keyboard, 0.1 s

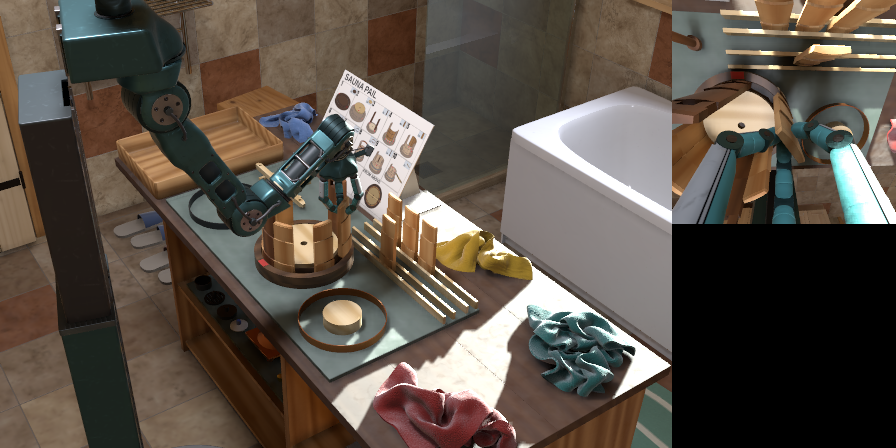R -1 1144 1748, 7 100 -4, 7 -4 -100, 9, tips 0 -10 149, 16 9 153, -8 5 150. Base. Camera 2184, -1 56 83, 100 1 0

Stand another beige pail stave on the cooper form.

> x9
